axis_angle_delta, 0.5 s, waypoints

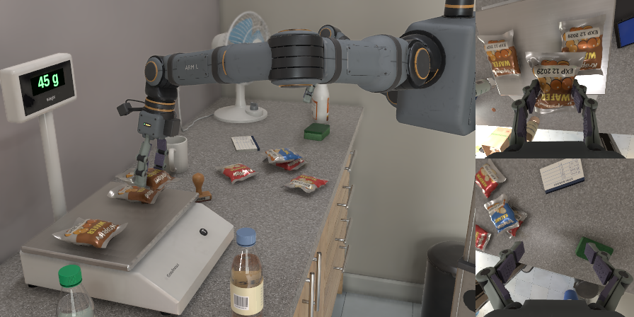R 636 -226 166, 17 31 -94, 59 -79 -15, 106. L 450 586 198, 8 20 -98, 34 -92 -16, 57. Camera -450 1241 659, 65 -67 -36, -72 -69 -2

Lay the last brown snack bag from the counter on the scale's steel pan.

right position: 0.0 0.0 0.0
left position: 0.9 6.3 -5.9; rotation: -0.39 -0.72 0.58 7.0; gripper: 5.7
